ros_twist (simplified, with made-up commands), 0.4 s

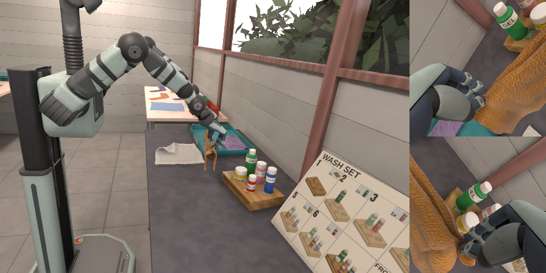R 604 -115 187, -1 1 -100, 100 9 -1, 0, tips 13 25 104, 18 38 104, 4 35 104, -10 38 102. L 605 75 188, -1 -1 -100, -100 9 1, 0, tips 12 -46 99, 19 -56 106, 3 -57 105, -10 -50 102. Base. Camera 398 -1061 578, 15 93 -34, 99 -13 8

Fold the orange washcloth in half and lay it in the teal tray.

right_twist: {linear: {x: 0.000, y: 0.002, z: 0.000}, angular: {x: 0.00, y: 0.00, z: 0.00}}
right_gripper: {position: 0.000}
right_thumb: {thumb_x: 0.000, thumb_y: 0.000, thumb_z: 0.000}
right_index: {index_x: 0.000, index_y: 0.000, index_z: 0.000}
right_middle: {middle_x: 0.000, middle_y: 0.000, middle_z: 0.000}
right_ring: {ring_x: 0.000, ring_y: 0.000, ring_z: 0.000}
left_twist: {linear: {x: 0.001, y: 0.002, z: 0.000}, angular: {x: 0.00, y: 0.00, z: 0.00}}
left_gripper: {position: 0.000}
left_thumb: {thumb_x: 0.000, thumb_y: 0.000, thumb_z: 0.000}
left_index: {index_x: 0.000, index_y: 0.000, index_z: 0.000}
left_middle: {middle_x: 0.000, middle_y: 0.000, middle_z: 0.000}
left_ring: {ring_x: 0.000, ring_y: 0.000, ring_z: 0.000}
cmd_vel: {linear: {x: 0.146, y: 0.233}, angular: {z: 0.097}}
